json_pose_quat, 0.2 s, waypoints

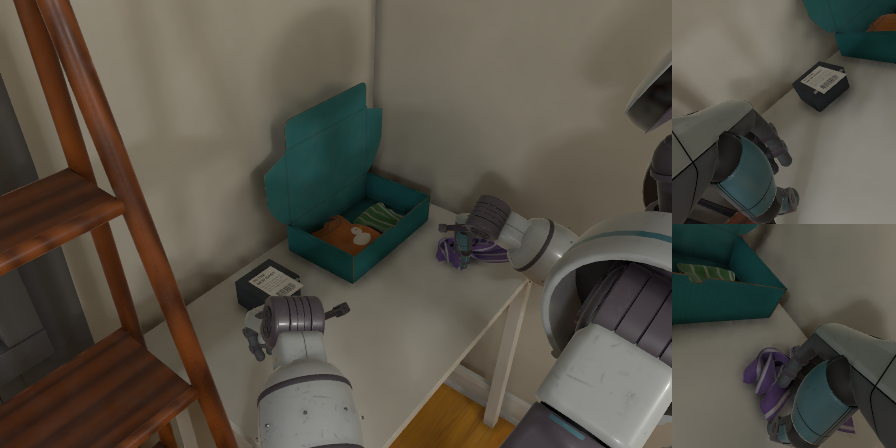R 553 -319 45, 4 -5 -100, 59 -80 7, 40, tips 21 28 153, 30 88 155, 6 88 154. L 605 311 143, 5 -2 -100, -98 19 -5, 29, tips 21 -33 153, 30 -83 154, 6 -83 154. Base. Camera 7 776 999, 55 -60 -58, -74 -67 -1
{"right": {"position": [0.553, -0.319, 0.045], "rotation": [0.032, 0.949, 0.313, 0.011], "gripper": 0.040, "thumb": [0.021, 0.028, 0.153], "index": [0.030, 0.088, 0.155], "middle": [0.006, 0.088, 0.154]}, "left": {"position": [0.605, 0.311, 0.143], "rotation": [0.012, -0.637, 0.770, -0.022], "gripper": 0.029, "thumb": [0.021, -0.033, 0.153], "index": [0.030, -0.083, 0.154], "middle": [0.006, -0.083, 0.154]}, "base": [0.000, 0.000, 0.000]}

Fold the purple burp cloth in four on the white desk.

{"right": {"position": [0.553, -0.319, 0.034], "rotation": [0.033, 0.949, 0.313, 0.010], "index": [0.030, 0.089, 0.155]}, "left": {"position": [0.605, 0.311, 0.144], "thumb": [0.021, -0.034, 0.153], "index": [0.030, -0.082, 0.154], "middle": [0.006, -0.082, 0.154]}}
